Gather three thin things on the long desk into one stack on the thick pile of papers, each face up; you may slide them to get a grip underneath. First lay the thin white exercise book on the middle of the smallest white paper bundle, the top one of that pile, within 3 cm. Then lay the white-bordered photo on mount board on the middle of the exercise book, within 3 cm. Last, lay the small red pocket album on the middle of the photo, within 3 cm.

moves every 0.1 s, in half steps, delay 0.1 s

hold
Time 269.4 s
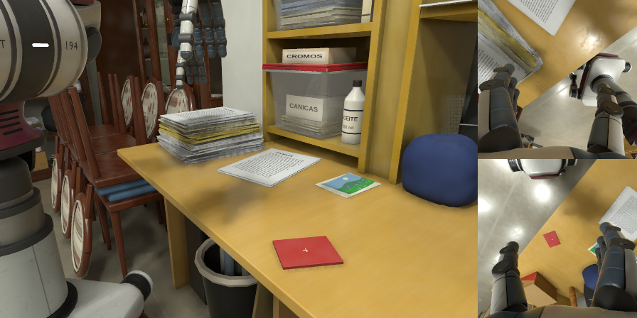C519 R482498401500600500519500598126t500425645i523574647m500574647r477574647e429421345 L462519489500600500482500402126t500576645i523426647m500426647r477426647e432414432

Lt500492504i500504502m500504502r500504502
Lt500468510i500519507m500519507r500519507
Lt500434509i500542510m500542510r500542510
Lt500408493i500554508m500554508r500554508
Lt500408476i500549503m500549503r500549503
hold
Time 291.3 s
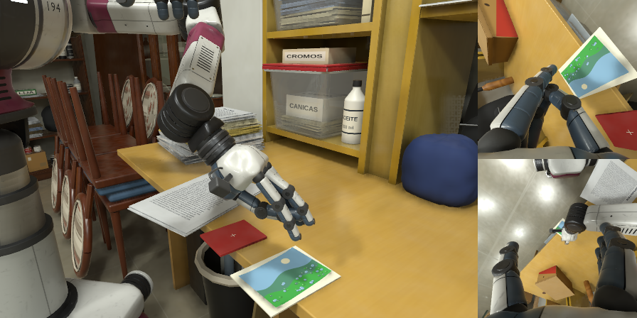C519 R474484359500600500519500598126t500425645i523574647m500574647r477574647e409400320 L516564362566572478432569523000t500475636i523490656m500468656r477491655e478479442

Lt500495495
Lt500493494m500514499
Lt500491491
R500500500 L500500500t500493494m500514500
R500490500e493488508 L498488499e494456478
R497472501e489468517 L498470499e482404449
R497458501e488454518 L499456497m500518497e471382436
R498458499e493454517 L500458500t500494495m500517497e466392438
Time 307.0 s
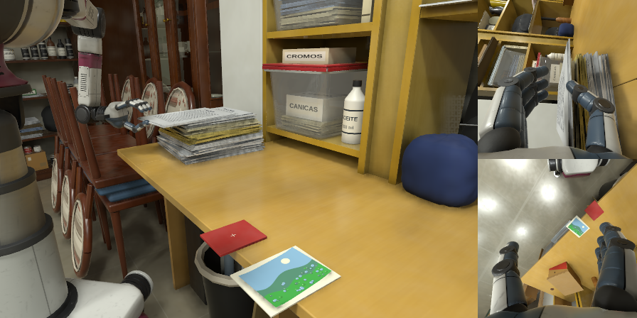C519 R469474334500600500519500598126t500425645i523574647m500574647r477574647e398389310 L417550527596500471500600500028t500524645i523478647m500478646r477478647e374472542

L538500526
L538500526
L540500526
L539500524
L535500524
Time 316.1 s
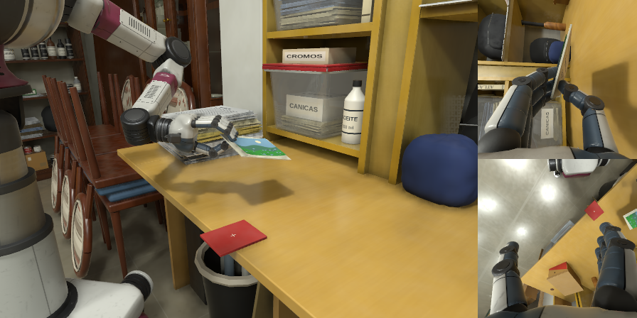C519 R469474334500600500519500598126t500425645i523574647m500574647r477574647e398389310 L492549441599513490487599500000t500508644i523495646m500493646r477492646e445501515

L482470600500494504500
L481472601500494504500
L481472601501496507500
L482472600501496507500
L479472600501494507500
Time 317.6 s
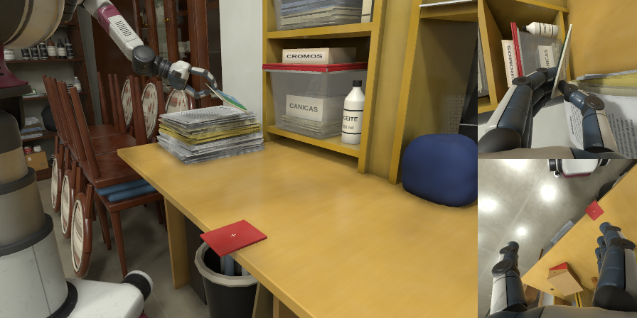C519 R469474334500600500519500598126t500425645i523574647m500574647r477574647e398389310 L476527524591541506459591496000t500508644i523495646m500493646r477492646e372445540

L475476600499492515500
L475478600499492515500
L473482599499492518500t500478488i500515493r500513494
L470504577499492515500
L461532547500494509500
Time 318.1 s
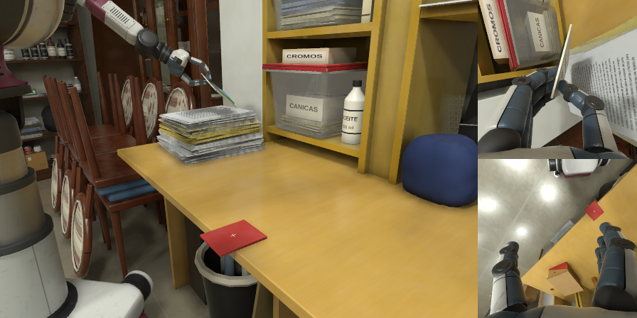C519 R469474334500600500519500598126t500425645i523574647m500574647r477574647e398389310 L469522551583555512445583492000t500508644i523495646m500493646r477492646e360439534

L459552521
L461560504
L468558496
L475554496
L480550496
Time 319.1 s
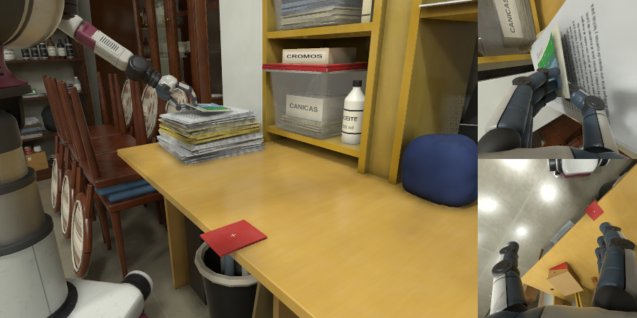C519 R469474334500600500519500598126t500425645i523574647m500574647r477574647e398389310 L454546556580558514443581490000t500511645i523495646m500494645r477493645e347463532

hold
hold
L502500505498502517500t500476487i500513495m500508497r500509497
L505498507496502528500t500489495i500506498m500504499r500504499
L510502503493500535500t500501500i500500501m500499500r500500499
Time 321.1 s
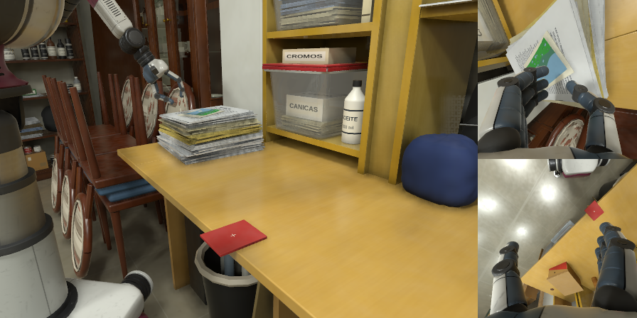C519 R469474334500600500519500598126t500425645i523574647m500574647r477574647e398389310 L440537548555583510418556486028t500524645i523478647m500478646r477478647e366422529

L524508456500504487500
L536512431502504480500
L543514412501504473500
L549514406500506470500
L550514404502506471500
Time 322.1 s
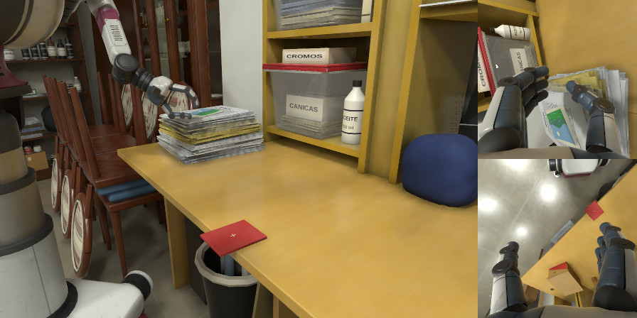C519 R469474334500600500519500598126t500425645i523574647m500574647r477574647e398389310 L460543508584554505446584493028t500524645i523478647m500478646r477478647e384447542

L531522396502504476500
L525522395501504478500
L519524394502504480500
L515524394501504482500e614618446
L508526393501504485500e594618433
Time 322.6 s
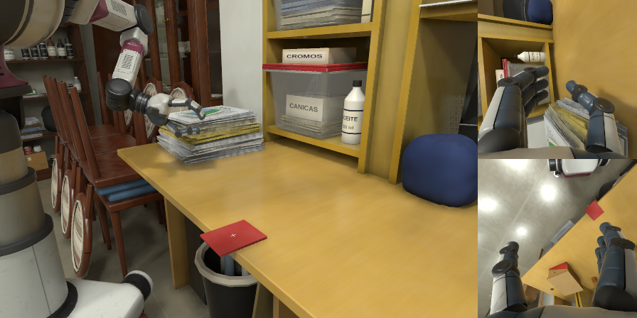C519 R469474334500600500519500598126t500425645i523574647m500574647r477574647e398389310 L468549479594535501465594496028t500524645i523478647m500478646r477478647e416478540

L504526393501502485500e580616420
L502526392500502487500e567608411
L499528393500502487500e553600406
L499528393500504487500e531594410
L500526391500504487500e499592418
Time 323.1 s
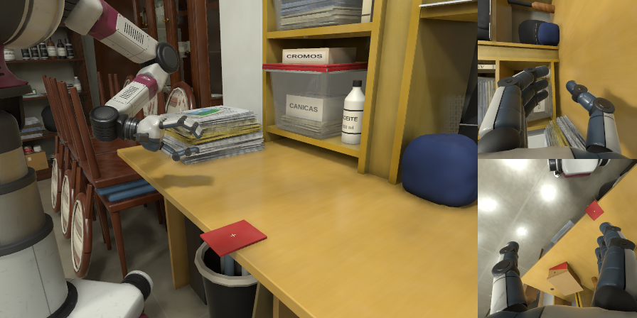C519 R469474334500600500519500598126t500425645i523574647m500574647r477574647e398389310 L469555450598521499479598498028t500524645i523478647m500478646r477478647e436508518

L499526393501504489500e475592425
L498526394501504489500e460586428
L500526395500504487500e463576421
L501528394500504487500e481560410
L500532395501504489500e494548403
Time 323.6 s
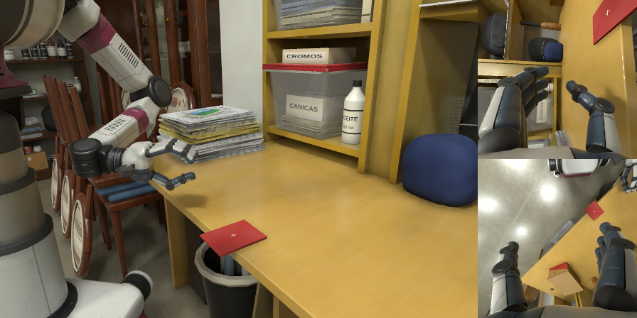C519 R469474334500600500519500598126t500425645i523574647m500574647r477574647e398389310 L468562421600509497491600499028t500524645i523478647m500478646r477478647e431532496

L501546402500504491500e494538403
L503562415499504493500e486532408
L505580437500502496500e478528420
L506592455e474522431
L505580471e476516448
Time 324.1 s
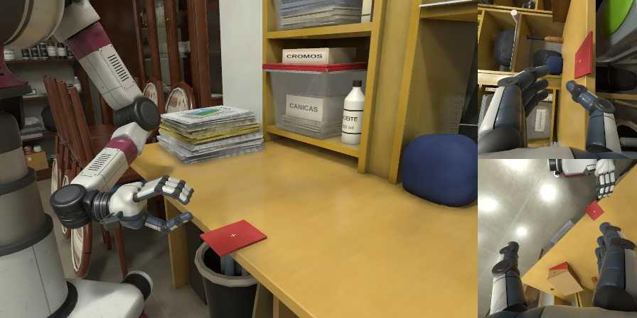C519 R469474334500600500519500598126t500425645i523574647m500574647r477574647e398389310 L469577397600500496500600500028t500524645i523478647m500478646r477478647e426542470

L502558483e482510465
L501530494e491504484
L501510498
hold
hold
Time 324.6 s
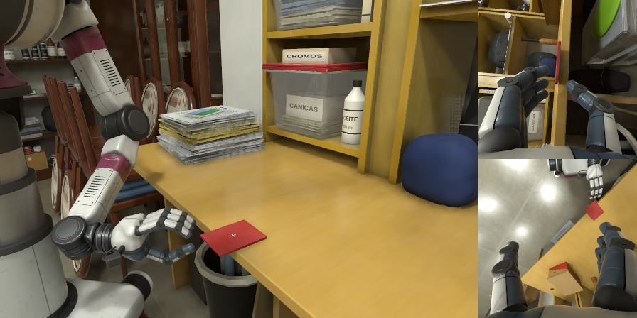C519 R469474334500600500519500598126t500425645i523574647m500574647r477574647e398389310 L470590393600500495500600500028t500524645i523478647m500478646r477478647e422545460

L515500501t500496500i500504500m500504500r500505500
L530500500i500505500
L539500499t500495500i500505500m500504500r500505500
L540500497t500495500i500505500m500504500r500505500
L538500498t500496500i500505500m500504500r500505500
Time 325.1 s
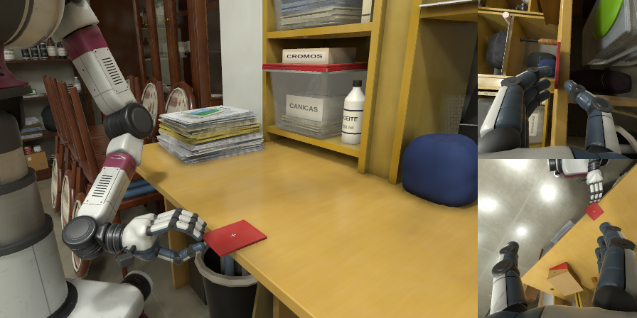C519 R469474334500600500519500598126t500425645i523574647m500574647r477574647e398389310 L476590392600500495500600500020t500520645i523482647m500481646r477483647e425544460

L532500499t500496500i500505500m500504500r500505500
L519500499t500496500i500505500m500504500r500506500
Lt500496500i500505500m500504500r500506500
Lt500496500i500505500m500505500r500506500
L499496502t500496500i500505500m500505500r500500499
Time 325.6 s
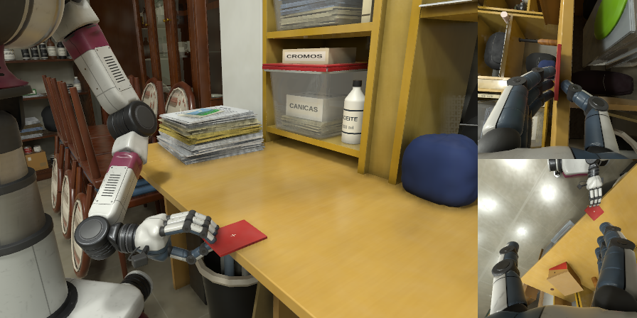C519 R469474334500600500519500598126t500425645i523574647m500574647r477574647e398389310 L482590392600500495500600500009t500514645i523489647m500487646r477489647e428543459

L499476502t500496500i500506500m500505500
L502452505t500498500i500501499m500505500r500499499e514492533
L506426522t500501500i500500499m500505500e523484558
L510414544t500491496i500505498m500504498r500506498e529474577
L508422568t500481491i500511496m500509495r500510496e526466590
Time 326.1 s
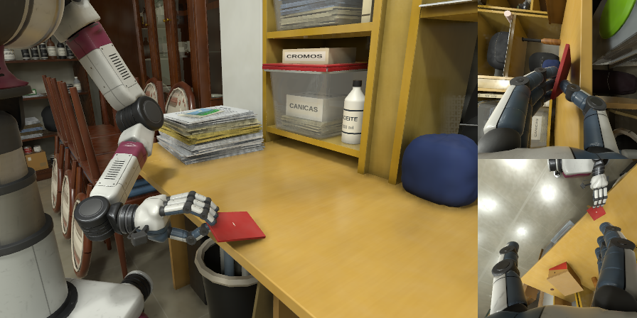C519 R469474334500600500519500598126t500425645i523574647m500574647r477574647e398389310 L482577395600501495499600500003t500513645i523492647m500492648r477489647e431541466

L508438582t500474485i500515494m500513493r500514494e518464592
L505458574e510470578
L502474556
L500488530t500477487
hold
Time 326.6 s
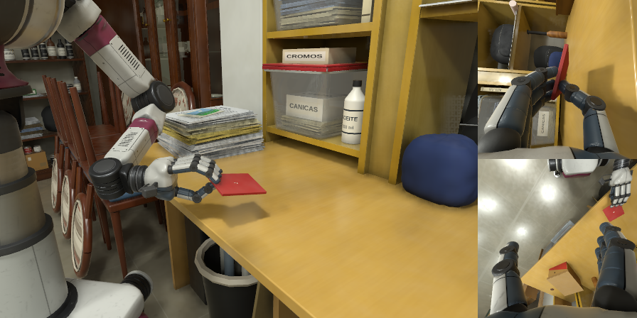C519 R469474334500600500519500598126t500425645i523574647m500574647r477574647e398389310 L484565413600501495499600500000t500510644i523494647m500492646r477491646e435533487

hold
L500500500
L500500504
L496492523
L494482545501500503500
L492472573501498507500
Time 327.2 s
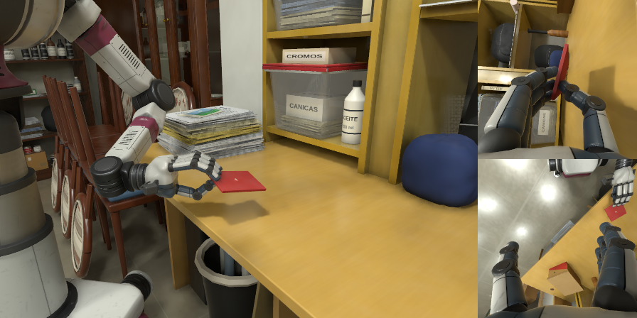C519 R469474334500600500519500598126t500425645i523574647m500574647r477574647e398389310 L483564415600501495499600500000t500510644i523494647m500492646r477491646e435531490

L490464590500498509500e486452588
L488460598499498506500e479444593
L487462600499496506500m500514493e476436590
L489462599501496507500e474428586
L489462599501498507500e470420584
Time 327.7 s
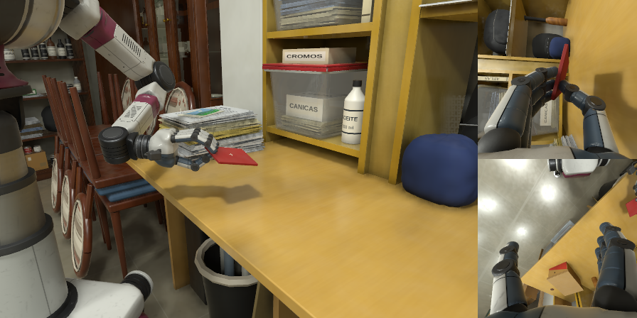C519 R469474334500600500519500598126t500425645i523574647m500574647r477574647e398389310 L480555439600508497492600499000t500510644i523494647m500492646r477491646e432518513

L487460600501498507500e465412581
L487460600501496507500e458408573
L489460599501496507500
L489462599500496509500
L487464600500496509500
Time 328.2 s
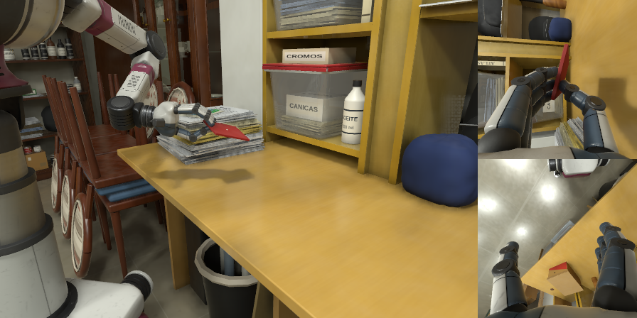C519 R469474334500600500519500598126t500425645i523574647m500574647r477574647e398389310 L477544466599516499484599500000t500510644i523494647m500492646r477491646e422493534

L486466602500498509500
L486466602500498509500
L486470602500496512500
L486472604500496513500e430386503
L486474604500496513500
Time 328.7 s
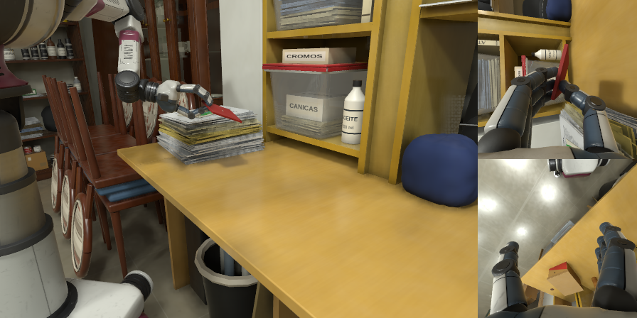C519 R469474334500600500519500598126t500425645i523574647m500574647r477574647e398389310 L474536493597526502474597499000t500510644i523494647m500492646r477491646e403461544

L485476603500496516500
L485478603500496516500
L484480605499496518500e453420474
L484482605499496518500e462430473
L484484605499496518500e469444474
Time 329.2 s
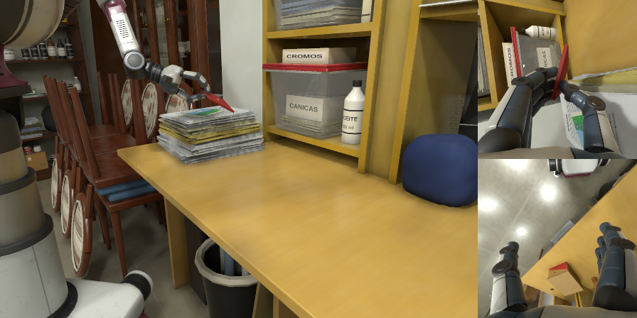C519 R469474334500600500519500598126t500425645i523574647m500574647r477574647e398389310 L470530522592540504460592497000t500510644i523494647m500492646r477491646e386436539

L484484605498496520500e470456477
L482486604498496520500e477466480
L479492600499496518500e487478486
L472514576500496513500
L465540547500496509500
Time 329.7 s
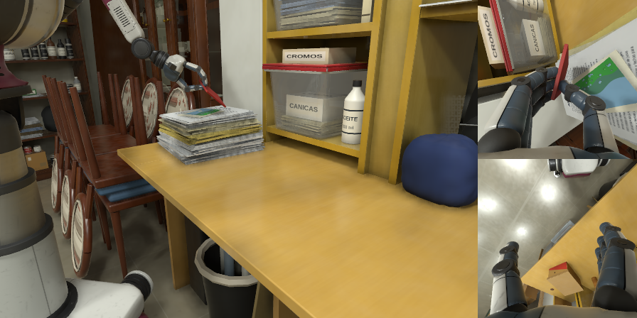C519 R469474334500600500519500598126t500425645i523574647m500574647r477574647e398389310 L465527550583555506445583495000t500510644i523494647m500492646r477491646e380425534

L464554519
L467556502
L472554496
L476550498
L480544498501500503500
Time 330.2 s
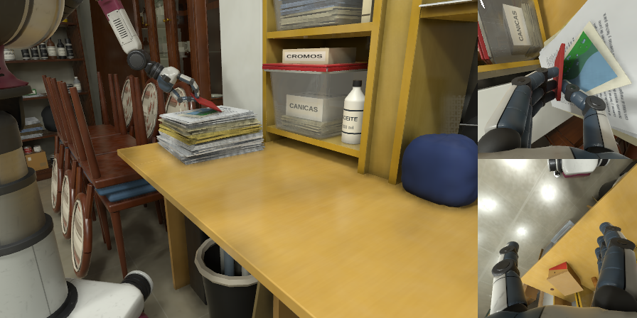C519 R469474334500600500519500598126t500425645i523574647m500574647r477574647e398389310 L456539556581558508442581494000t500511645i523495646m500493646r477492645e382432537

L485538499i500511496m500512494r500510497
L490522497
L496508500
L498504499t500473484i500510496m500511495r500508497
hold
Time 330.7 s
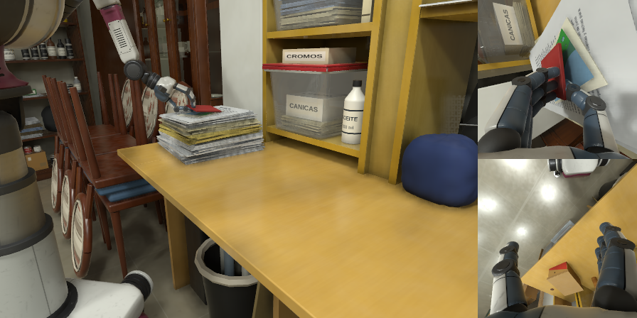C519 R469474334500600500519500598126t500425645i523574647m500574647r477574647e398389310 L453547555581558508442582495001t500513646i523495646m500494645r477493645e384437539

Lt500479489i500508497m500508496r500506498
L503502499498500512500t500493497i500503499m500503499r500502500
L507500499496500523500t500501500i500499500m500499500r500499500
L509500500494500531500t500502499i500498500m500498500r500498500
L512500500495500534500t500502499i500497500m500496500r500496500
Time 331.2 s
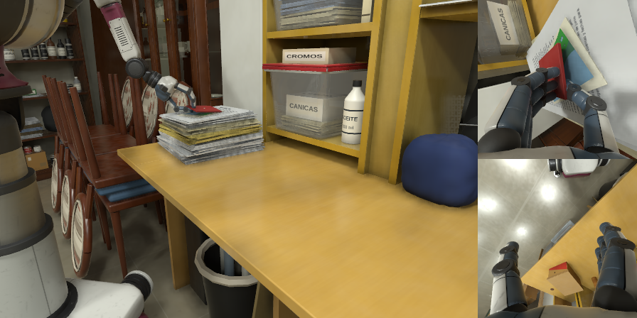C519 R469474334500600500519500598126t500425645i523574647m500574647r477574647e398389310 L453547555577563507437577494005t500516647i523494646m500493645r477492645e384435539

L512498500497500535500t500502499i500496500m500496500r500496500e526468489
L504498500497502535500t500508498i500487500m500487501r500487501
L478498499498500524500i500484500m500485501r500485501
L452496496t500507498r500486501
L447496494499500502500i500494501m500496501r500496501
